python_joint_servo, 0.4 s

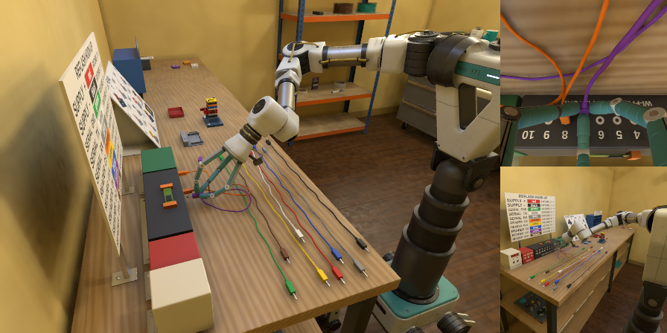R joints 85 49 -106 110 30 -58 24, 739 -196 53, 70 1 -71, 35 87 35, 7, tips 0 -11 199, 10 8 199, -6 3 197. Torso joints 315. Base. Camera 836 505 567, -28 -80 -53, -94 33 0
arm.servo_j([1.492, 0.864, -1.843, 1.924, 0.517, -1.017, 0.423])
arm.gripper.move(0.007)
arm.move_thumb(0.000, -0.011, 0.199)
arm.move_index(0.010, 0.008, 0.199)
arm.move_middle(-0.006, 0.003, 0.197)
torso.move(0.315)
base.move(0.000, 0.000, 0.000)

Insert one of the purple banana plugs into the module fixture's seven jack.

arm.servo_j([1.505, 0.859, -1.841, 1.907, 0.555, -1.004, 0.392])
arm.gripper.move(0.000)
arm.move_thumb(0.000, -0.003, 0.196)
arm.move_index(0.000, 0.000, 0.195)
arm.move_middle(0.000, 0.000, 0.195)
